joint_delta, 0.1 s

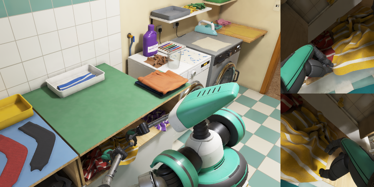R joints 94 26 -106 82 37 -54 82, 649 -60 601, 3 -1 -100, 100 0 3, 50, tips 15 14 124, 24 79 125, 6 79 125, -10 40 66, -21 39 59. L joints 74 52 -80 108 23 -61 74, 591 168 631, 9 -1 -100, -100 -5 -9, 0, tips 13 -39 126, 24 -47 125, 4 -50 125, -10 -43 56, -22 -42 51. Torso joints 106. Base. Camera -230 716 1791, 59 -58 -55, -70 -72 0

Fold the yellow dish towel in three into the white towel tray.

R488466506428534526459501t500500500i500499500m500500500r500500500l499500500 L500501500501500500500500t504475490i496511495m502509495r500500500l500500500 B500500500
